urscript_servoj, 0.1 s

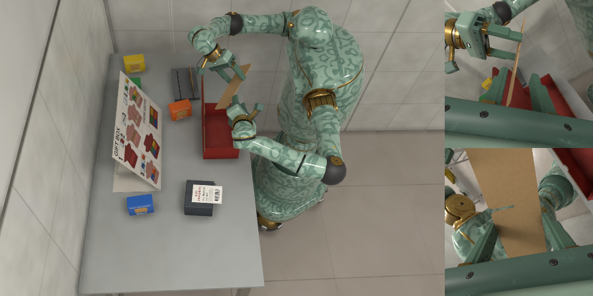R joints 104 -5 -64 60 -107 144 -30, 382 86 1199, -64 24 -73, 59 -45 -67, 69. L joints -8 103 26 115 -25 75 -149, 382 224 1223, -2 -96 -28, -64 22 -73, 34. Torso joints 308. Base. Camera 563 1187 2352, -8 -56 -83, -100 6 5
servoj([1.8231, -0.0834, -1.1185, 1.0549, -1.8761, 2.5137, -0.5186]) # right
rq_move(95) # right
servoj([-0.1424, 1.8063, 0.4495, 1.9991, -0.4365, 1.3022, -2.6045]) # left
rq_move(176) # left
set_torso([0.308])
set_base([0.000, 0.000, 0.0000])

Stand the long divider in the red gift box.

servoj([1.8229, -0.0821, -1.1190, 1.0547, -1.8758, 2.5142, -0.5203]) # right
rq_move(113) # right
servoj([-0.1838, 1.8362, 0.4627, 2.0043, -0.3985, 1.2662, -2.6275]) # left
rq_move(192) # left
